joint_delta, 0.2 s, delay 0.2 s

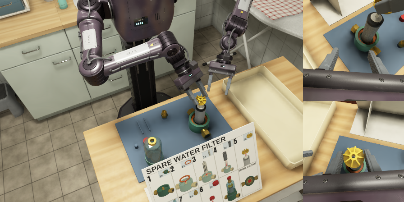R joints 77 18 -79 107 -76 -50 -36, 524 64 206, 66 24 -71, 35 -94 1, 46. L joints 58 79 -75 127 -34 -14 -97, 482 177 153, 54 -46 -71, -65 -76 0, 66. Torso joints 759. Base. Camera 1099 -322 1046, -60 19 -78, 38 92 -7

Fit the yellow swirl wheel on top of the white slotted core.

R512488473484525501506494 L500500500500500500500500 B500500500
